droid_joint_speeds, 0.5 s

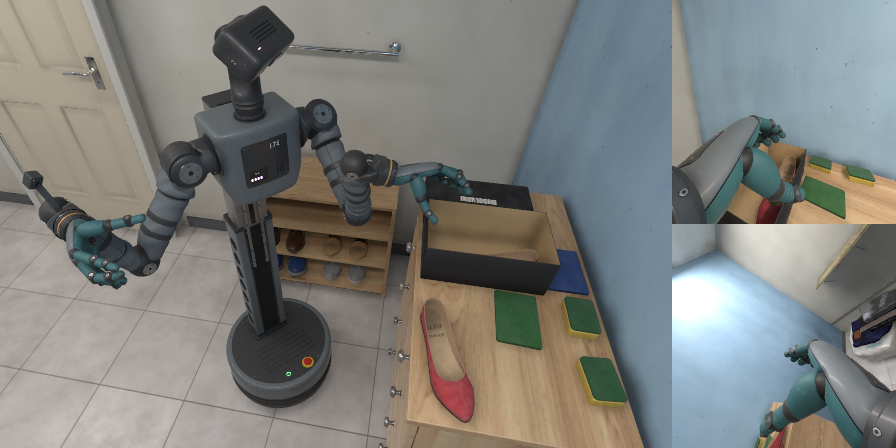R joints 4 34 79 126 -82 87 -103, 308 -366 330, 60 79 12, 80 -60 -7, 96, tips 15 -12 123, 21 106 124, 4 106 125, -13 107 122, -28 104 102. L joints 46 -1 -20 117 -58 -108 66, 507 235 271, 74 27 -62, -2 -91 -42, 80, tips 15 1 125, 21 -94 125, 4 -94 125, -12 -95 122, -27 -96 107. Torso joints 791. Camera 930 -360 855, -60 42 -69, 57 82 1

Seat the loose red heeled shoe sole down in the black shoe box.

[0.00, 0.00, 0.00, 0.00, 0.00, 0.00, 0.00, 0.00, 0.000, 0.000, 0.000, 0.000, 0.000, 0.000, 0.000, 0.000, 0.000, 0.000, 0.000, 0.000, 0.000, 0.000, 0.000, 0.24, 0.01, -0.19, -0.80, 0.63, -0.01, 0.19, 0.16, 0.000, 0.000, 0.000, 0.000, 0.000, 0.000, 0.000, 0.000, 0.000, 0.000, 0.000, 0.000, 0.000, 0.000, 0.000, 0.000]
